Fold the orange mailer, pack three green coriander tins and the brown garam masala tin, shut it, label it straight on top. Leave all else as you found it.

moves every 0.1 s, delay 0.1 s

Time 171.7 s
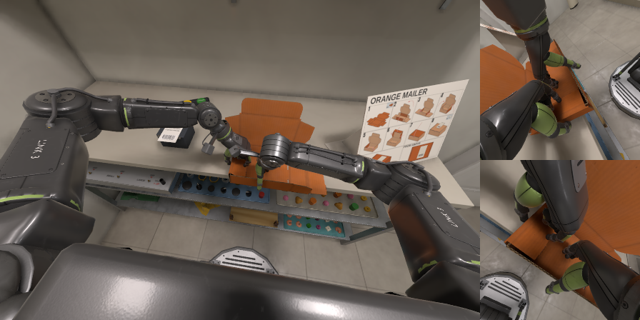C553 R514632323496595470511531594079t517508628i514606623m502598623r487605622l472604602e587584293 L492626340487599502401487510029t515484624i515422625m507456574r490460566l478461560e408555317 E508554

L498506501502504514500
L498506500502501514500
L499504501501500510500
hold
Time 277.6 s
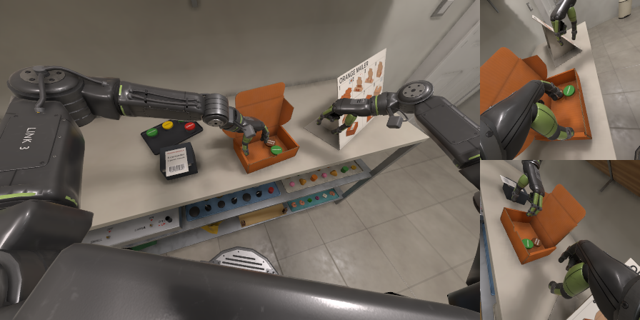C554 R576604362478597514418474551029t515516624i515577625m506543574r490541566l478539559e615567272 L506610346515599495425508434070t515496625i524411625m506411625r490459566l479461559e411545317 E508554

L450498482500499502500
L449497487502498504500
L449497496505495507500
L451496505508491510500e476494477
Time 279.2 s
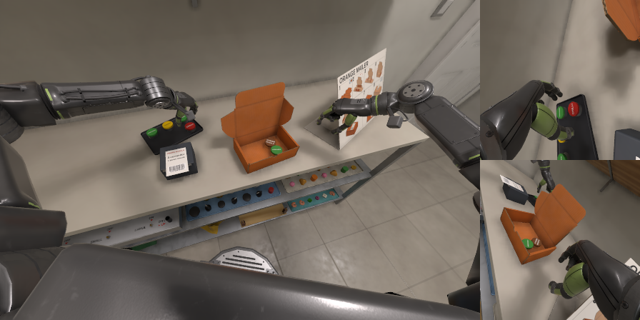C554 R576604363479597514418474551029t515516624i515577625m506543574r490541566l478539559e615567272 L438607385473594521452506412070t515496625i524411625m506411625r490459566l479461559e387543301 E508554

L473500544501498500500
L474501543501498500500
L476508540500498500500
L480514534500498500500
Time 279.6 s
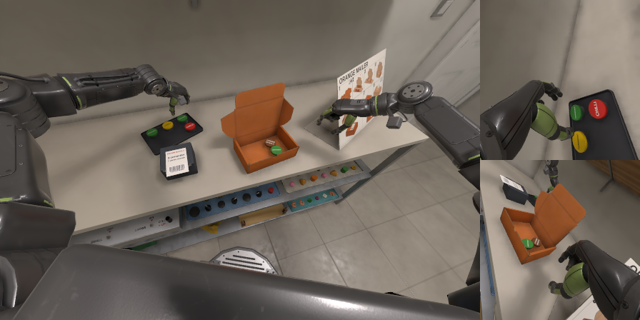C554 R576604362479597514418474551029t515516624i515577625m506543574r490541566l478539559e615567272 L427609404472594521455506411070t515496625i524411625m506411625r490459566l479461559e394544307 E508554

L489521519501499500500
L497523505
L500514498
L500504497
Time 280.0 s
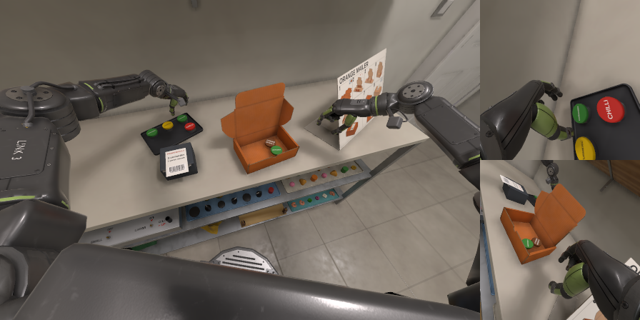C554 R576604362479597514418474551029t515516624i515577625m506543574r490541566l478539559e615567271 L422618412472594520456506410070t515496625i524411625m506411625r490459566l479461559e401551312 E508554

hold
hold
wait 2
L501499498
hold
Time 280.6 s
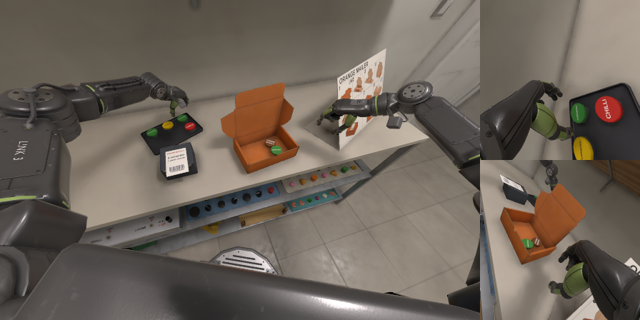C554 R576604362479597514418474551029t515516624i515577625m506543574r490541566l478539559e615567272 L422618412472594521456507410070t515496625i524411625m506411625r490459566l479461559e401552312 E508554

L501498498
hold
hold
L500501499
L500510500500497500500
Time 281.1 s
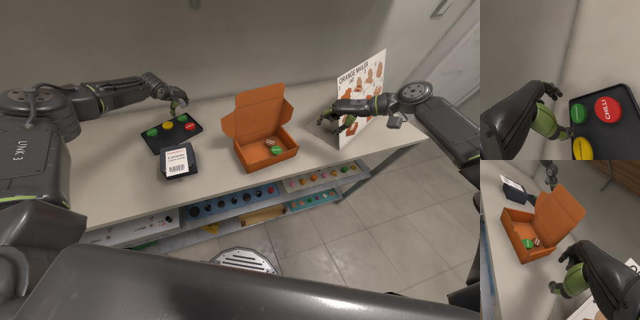C554 R576604362479597514418474551029t515516624i515577625m506543574r490541566l478539559e615567272 L423618412472594521456507410070t515496625i524411625m506411625r490459566l479461559e401552312 E508554

L501519501500494500500
L501523500e513510508
L501522499501498499500
L500520498
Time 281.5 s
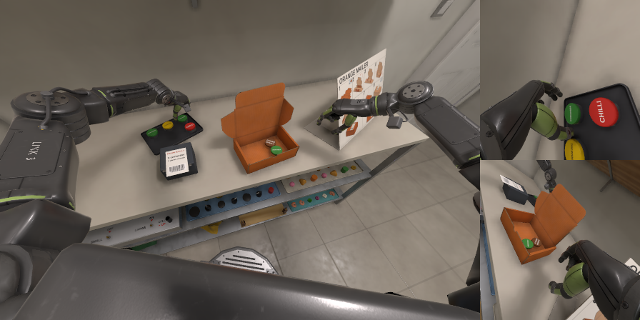C554 R576604362479597514418474551029t515516624i515577625m506543574r490541566l478539559e615567272 L423625412471594519461506408070t515496625i524411625m506411625r490459566l479461559e404555314 E508554

L499517498500500500500
L500509498
hold
hold
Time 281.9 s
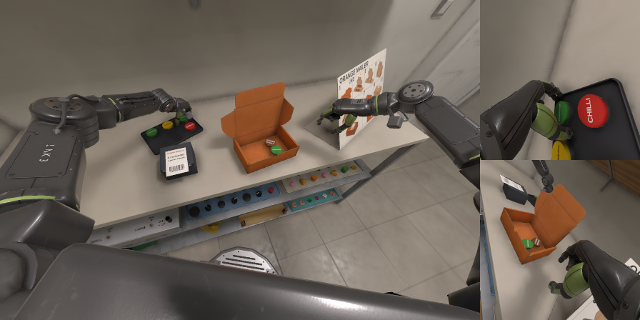C554 R576604362479597514418474551029t515516624i515577625m506543574r490541566l478539559e615567272 L423632412471594519462507408070t515496625i524410625m506411625r490459566l479461559e406558314 E508554

L500499498t500496500i500506500m500506500
Lt500490500i500512500m500512500
Lt500490500i500501500m500512500
Lt500490499i500499500m500511500
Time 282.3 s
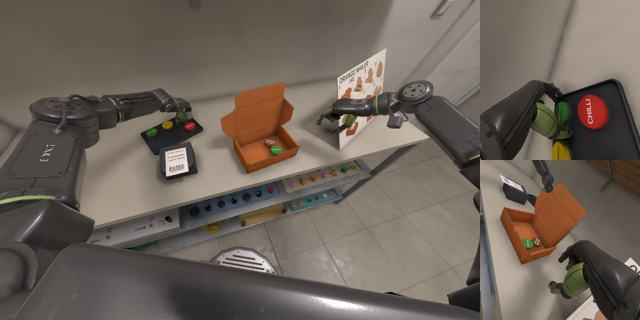C554 R576604362479597514418474551029t515516624i515577625m506543574r490541566l478539559e615567272 L423632412472594519462507408059t515490625i524413625m506419625r490459566l479461559e406558314 E508554

Lt500491500m500505500
Lt500501500i500501500m501500500
Lt500496499i500507500m500503499r500500499l500500499
Lt500494499i499508500m500505499r500500497l500500498
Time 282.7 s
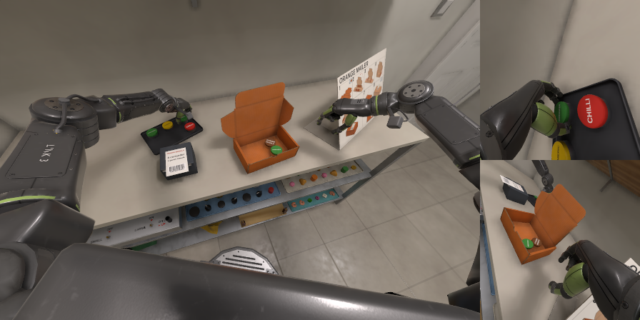C554 R576604362478597514418474551029t515516624i515577625m506543574r490541566l478539559e615567272 L423632412471594519462507408053t516485625i524411625m506423625r490459566l479461559e406558314 E508554

Lt500492499
Lt500492499i499508500m500506499r500500497l501500497
Lt500491499m500507498r500500497
Lt499491499i500508500m500508498l501499498
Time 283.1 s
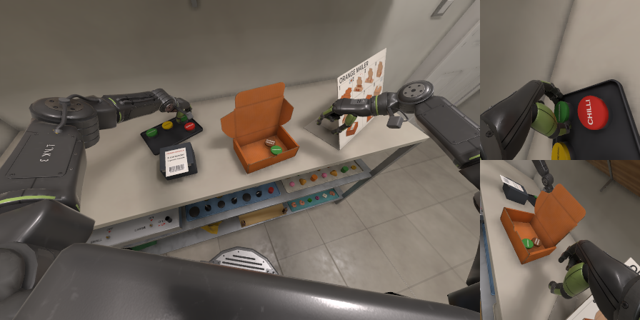C554 R576604362478597514418474551029t515516624i515577625m506543574r490541566l478539559e615567272 L423632412472594519462507408050t516483624i523413625m506423625r490459562l479460557e406558314 E508554

Lt499490499i500508500m500509498r500499498l500499498
L499498497t499489498i500509500r500499498
L499485498t499486498i500508500m500512498r500499498l500500498
L500469499t500484497i500506499m500513497r500499498l500499498
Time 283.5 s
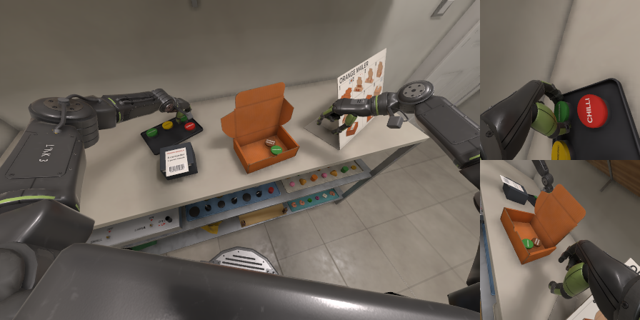C554 R576604362479597514418474551029t515516624i515577625m506543574r490541566l478539559e615567272 L423632412471594519462507408045t516482624i523421625m506423625r490459560l479459554e406558314 E508554

L500455499t500483497i500506499m500515496r500499498
L502450495t500481496i500505499m500516495r500499498l500499498e492473495
L509456483500501500500t500480496m500517496e486473490
L517468470e482479487
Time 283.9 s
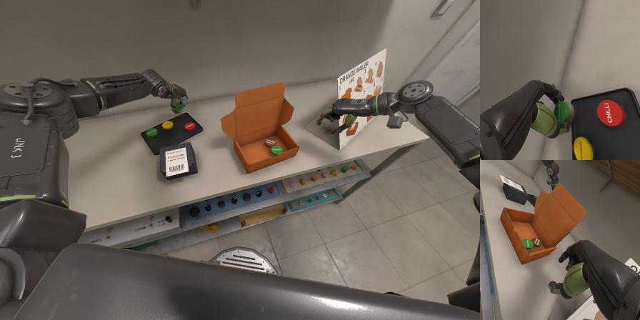C554 R576604362479597514418474551029t515516624i515577625m506543574r490541566l478539559e615567272 L424613411471594519462507408042t516482624i524425625m507424626r490458557l478458552e402550312 E508554

L522482460500502500500e481486486
L525492455500503500500e482489485
L527498452m499516495r500499499
L527499452499502500500
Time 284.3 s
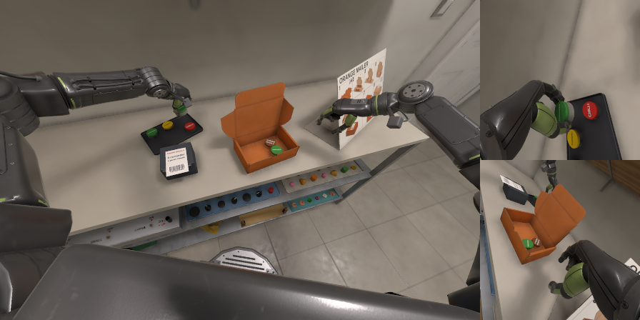C554 R576604362478597514418474551029t515516624i515577625m506543574r490541566l478539559e615567272 L434607394472594521458508409042t516482624i524426625m507424626r490458557l478458551e393542305 E508554

L527498453499503500500
L527498453500503500500
L528498452500503500500e495497495
L528498453499503500500e500495499
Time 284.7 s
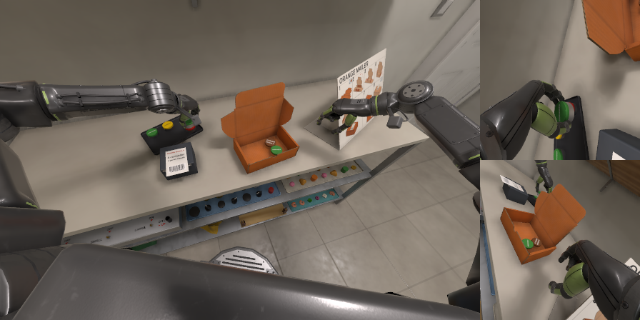C554 R576604362478597514418474551029t515516624i515577625m506543574r490541566l478539559e615567272 L446606374473594522455508411042t516482624i524426625m506424626r490457556l478458551e387541300 E508554

L529499454499503500500
L532500456499504500500
L535501458499505500500
L537502461499506500500
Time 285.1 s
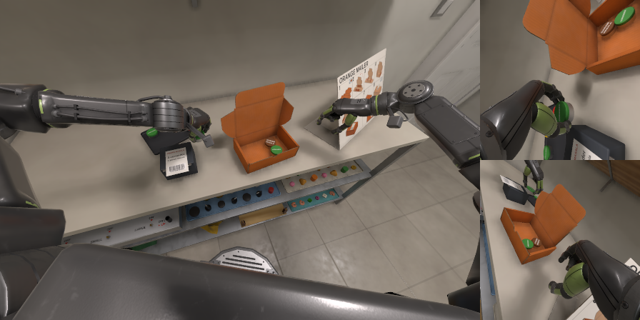C554 R576604363478597514418474551029t515516624i515577625m506543574r490541566l478539559e615567272 L459606355474594523450507414042t516482624i524426625m506424626r490457556l478458551e388540301 E508554

L540503465500507500500e526498521
L543504470500508500500e534497524
L546505481500507500500e542499526
L549504495499505500500e547501525
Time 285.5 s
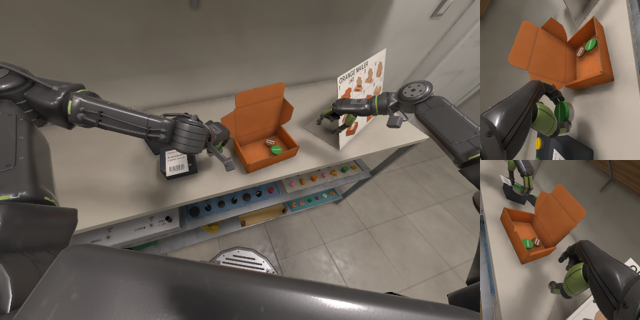C554 R576604363479597514418474551029t515516624i515577625m506543574r490541566l478539559e615567272 L477608341476594526441507419042t516482624i524426625m506424626r490457556l478458551e399540310 E508554

L549503511499503499500e547502521
L546503523500502499500
L542501529
L539502529t499481496i499502500
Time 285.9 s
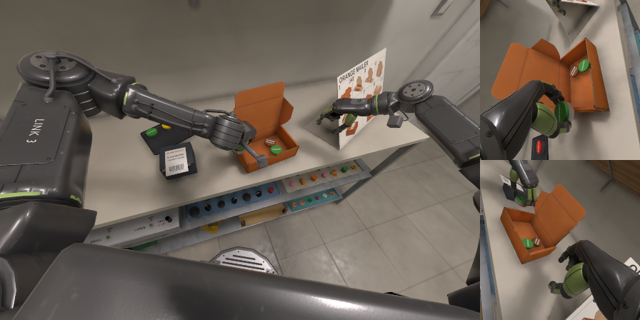C554 R576604363478597514418474551029t515516624i515577625m506543574r490541566l478539559e615567272 L498609348477594526438507422042t516482624i524426625m506424626r490457556l478458551e418540319 E508554

L532501525
L524500519
L512499511e515500502
hold
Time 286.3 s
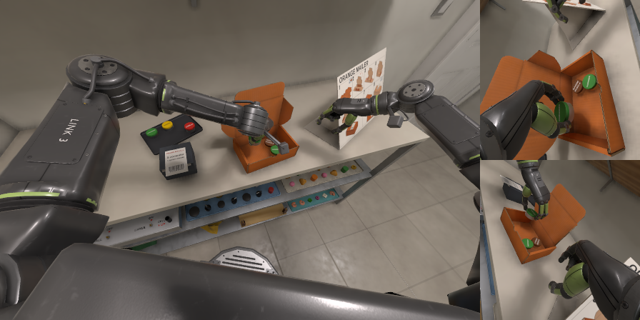C554 R575604362478597514418474551029t515516624i515577625m506543574r490541566l478539559e615567272 L511611358477594526438506422042t516482624i523425625m506424626r490457556l478458551e432543322 E508554

hold
hold
hold
hold
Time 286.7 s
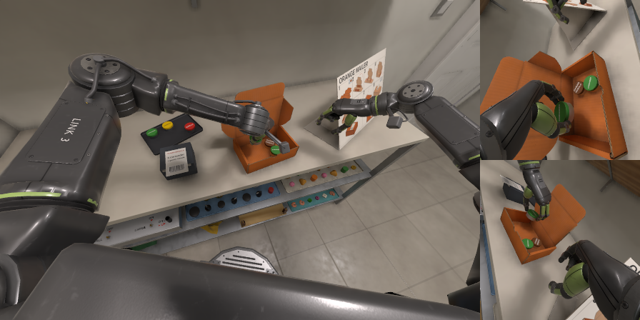C554 R576604362478597514418474551029t515516624i515577625m506543574r490541566l478539559e615567272 L511611358478594526438507422042t516482624i523425625m506424626r490457556l478458551e434543322 E508554

hold
L498499500
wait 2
L498499499
hold
L498505500
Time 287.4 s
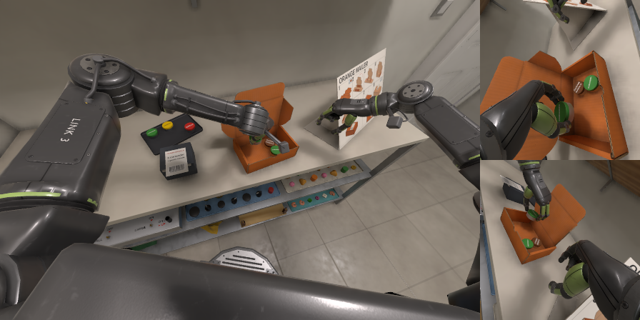C554 R576604362478597514418474551029t515516624i515577625m506543574r490541566l478539559e615567272 L511611358478594526438507422042t516482624i523425625m506424626r490457556l478458551e433543322 E508554

L497516502
L497525504
L496530505
L496530505t498481496m500517494
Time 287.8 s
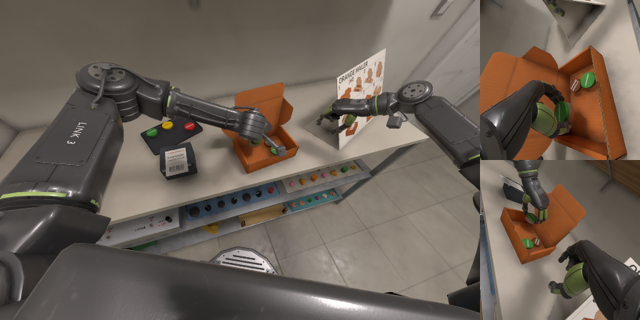C554 R576604362478597514418474551029t515516624i515577625m506543574r490541566l478539559e615567272 L510617360478594526438507422042t516482624i523425625m506424626r490457556l478458551e433547323 E508554

L497527503e506515501
L498522502
L498518501
L498513500
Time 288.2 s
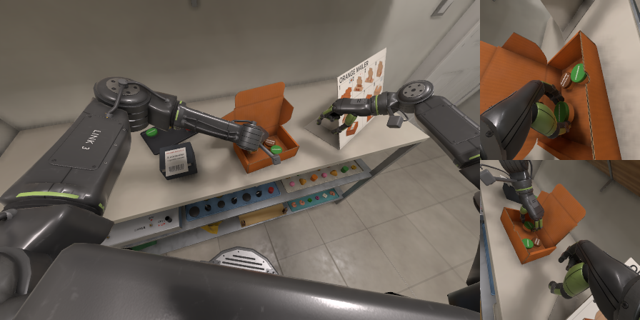C554 R575604362478597514418474551029t515516624i515577625m506543574r490541566l478539559e615567272 L509629362478594526438507422042t515483624i523426625m507424626r490457556l478458551e435554323 E508554

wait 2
Lt500485498m500512497
Lt500495500i500501500m500504499
Lt500501500i500499500m500499500
Lt500503500i500496500m500497500
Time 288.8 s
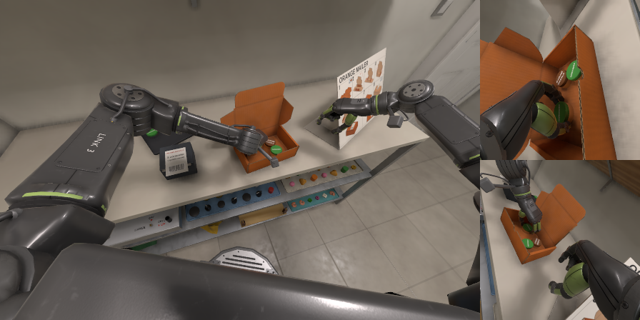C554 R576604362478597514418474551029t515516624i515577625m506543574r490541566l478539559e615567272 L509633362478594526438507422044t515484624i523426625m507424626r490457556l478458551e435556323 E508554

Lt500505500i500494500m500495500
L499500499t500514499i500486500m500486499r500502503l500501501
Lt500511500r500501503l501502505
Lt500507500m500492499r500502507l500501504
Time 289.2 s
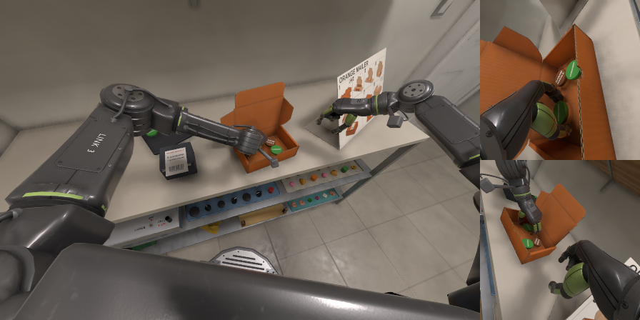C554 R575604362478597514418474551029t515516624i515577625m506543574r490541566l478539559e615567272 L509633362478594526438507422062t515492624i523416625m507414626r490458557l478459552e435556323 E508554

Lm500499500r500500504l500501503
Lr500500504l500500502
Lr500500502
Ll500500502
Lr500500502
Lr500500502l500500502
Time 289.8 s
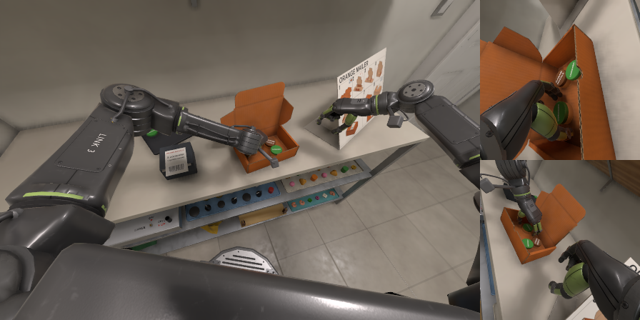C554 R576604362478597514418474551029t515516624i515577625m506543574r490541566l478539559e615567272 L509633362478594526438507422071t515496624i523411625m507410625r490459565l478460558e435556323 E508554

Lr500501501
L499497499r500501501l501501502
L499488499
L499477499
L500466496
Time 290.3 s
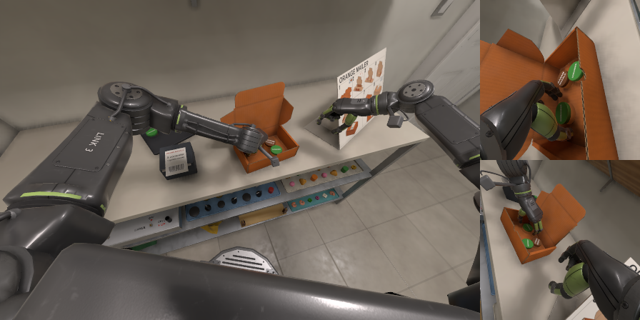C554 R576604362478597514418474551029t515516624i515577625m506543574r490541566l478539559e615567272 L509630362478594526438507422071t515496624i523411625m507410625r490460566l479461560e435555323 E508554

L501459491e497472499
L492459482
L481464474
L468478469
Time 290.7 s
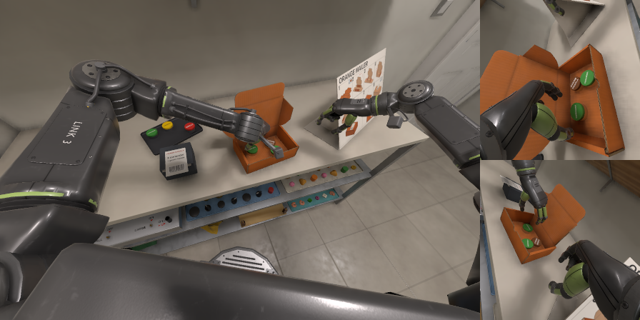C554 R575604362478597514418474551029t515516624i515577625m506543574r490541566l478539559e615567272 L507614356478594527438508422071t515496624i523411625m507410625r490460566l479461560e431545322 E508554

L459490467
L453496468499499500500e458495487
L450496473498498499500e454495482
L448496482495496497500e446498475
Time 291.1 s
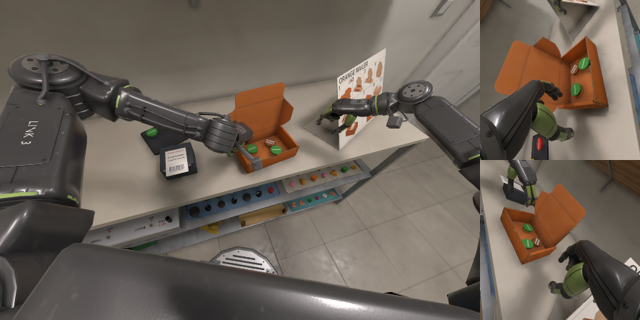C554 R576604362478597514418474551029t515516624i515577625m506543574r490541566l478539559e615567272 L490609343479594526438508422071t515496624i523411625m507411625r490460566l479461560e415541318 E508554

L445496493492494494500e442501466
L444495505490492492500
L445494515489491491500
L447495521488490490500
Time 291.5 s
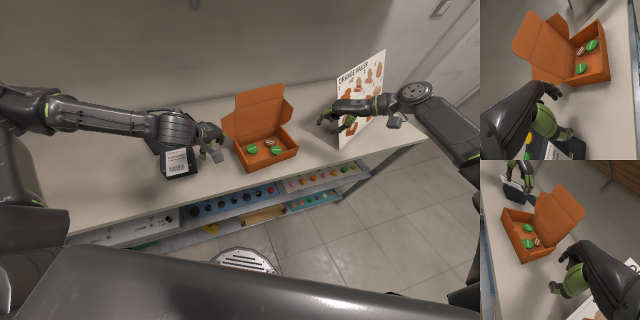C554 R576604363478597514418474551029t515516624i515577625m506543574r490541566l478539559e615567272 L468608342486598513447504415071t515496624i523411625m507411625r490460566l479461560e391541304 E508554

L449495524489490491500
L450496526492491493500
L451497527494491494500
L452499528496492496500e492502487
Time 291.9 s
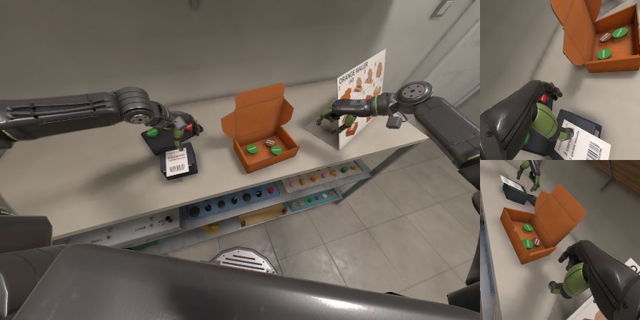C554 R576604363479597514418474551029t515516624i515577625m506543574r490541566l478539559e615567272 L446606352498600497459497409071t515496624i523411625m507411625r490460566l479461560e376544288 E508554

L453500529497492498500e496500493
L454500530499492499500e499500498
L455500530500493500500
L455500530501493501500
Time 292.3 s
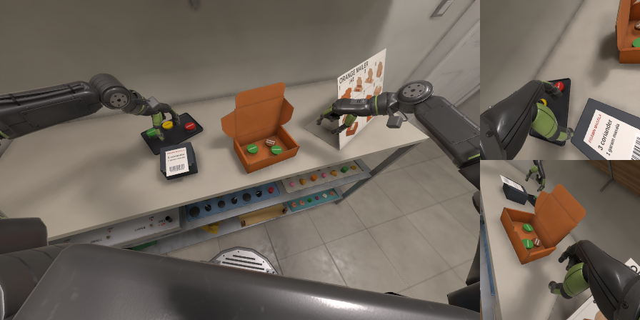C554 R576604363479597514418474551029t515516624i515577625m506543574r490541566l478539559e615567272 L426607365503600494470495405071t515496624i523411625m507411625r490460566l479461560e374545284 E508554

L455501530500493501500
L456501530500493501500
L456501530501493501500
L458505529501493500500
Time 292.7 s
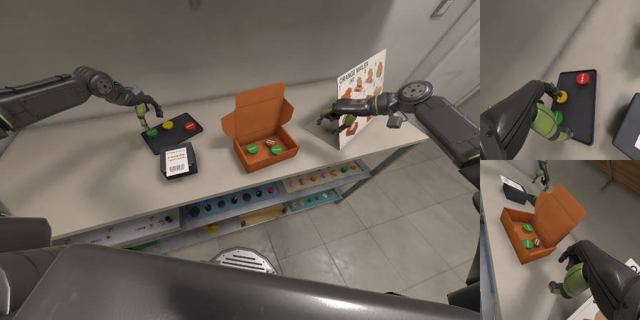C554 R576604363479597514418474551029t515516624i515577625m506543574r490541566l478539559e615567272 L406607378503600493480494402071t515496624i523411625m507411625r490460566l479461560e375546286 E508554

L462512525501494500500
L477520515e510507514
L492524505
L500516500
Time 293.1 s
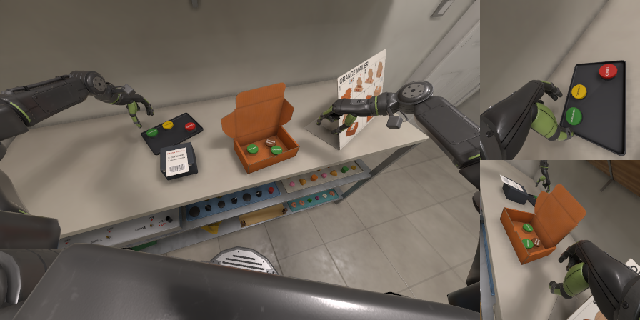C554 R576604362479597514418475551029t515516624i515577625m506543574r490541566l478539559e616567272 L393615387504600494487495401071t515496624i523411625m507411625r490460566l479461560e379549292 E508554

L501505498
hold
hold
hold
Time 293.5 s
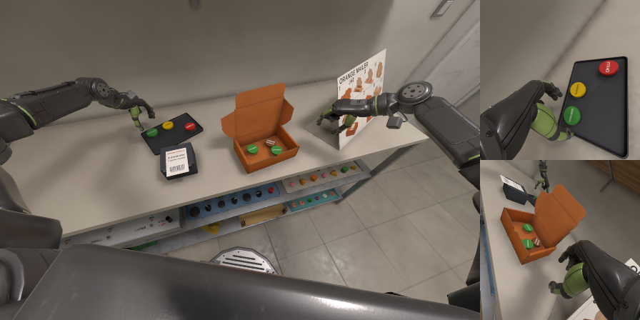C554 R576604362479597514418474551029t515516624i515577625m506543574r490541566l478539559e615567272 L393618387503600495487495401071t515496624i523411625m507411625r490460566l479461560e380550293 E508554

hold
L502499499
L503498498
hold
hold
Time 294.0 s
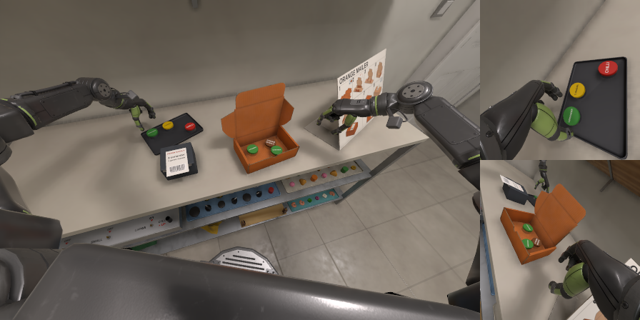C554 R576604362479597514418474551029t515516624i515577625m506543574r490541566l478539559e615567272 L393617387503600495487495401071t515496624i523411625m507411625r490460566l479461560e380550293 E508554

hold
L500510499
L500521499
L500526499
L500523499
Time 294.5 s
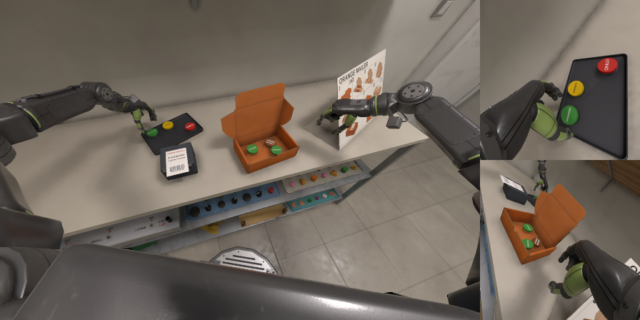C554 R576604363479597514418474551029t515516624i515577625m506543574r490541566l478539559e615567272 L393622387503600495487495401071t515496624i523411625m507411625r490460566l479461560e380552294 E508554

L500521498
L501517498
L501509499
hold
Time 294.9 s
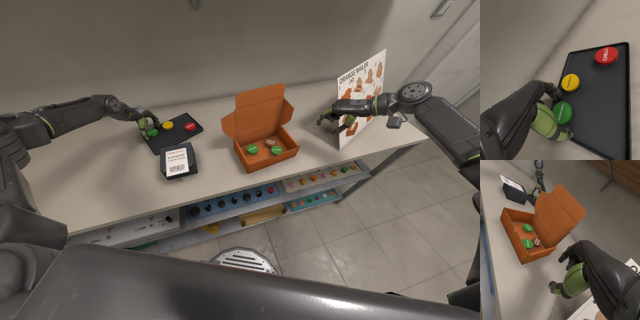C554 R576604362479597514418474551029t515516624i515577625m506543574r490541566l478539559e615567272 L393632387503600495487495401071t515496624i523411625m507411625r490460566l479461560e382557295 E508554

L500499499
hold
Lt500494500i500507500m500506500
Lt500488500i500513500m500512500
Lt500488500i500513500m500512500
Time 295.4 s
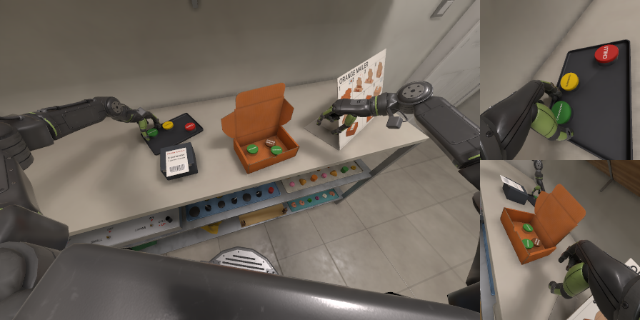C554 R576604362479597514418474551029t515516624i515577625m506543574r490541566l478539559e615567272 L393633387503600495487495401069t515496624i523412625m507411625r490460566l479461560e382557296 E508554

Lt500489500i500511500m500512500
Lt500492500i500505500m500505500
Lt500502500i500499500m500501500
Lt501494499i500501500m500503499r500500499l500500499
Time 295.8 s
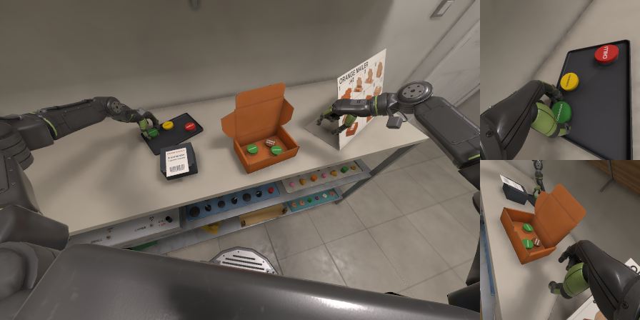C554 R576604362479597514418474551029t515516624i515577625m506543574r490541566l478539559e615567272 L393633387503600495487495401045t515484625i523425625m507424626r490460566l479461560e382557296 E508554

Lt501486498i500506499m499507498r500500497l500500497
Lt501480496i499509498m499509497l501500497
Lr500500497
Lt501480496i499510498m500512497r500500497l501499497
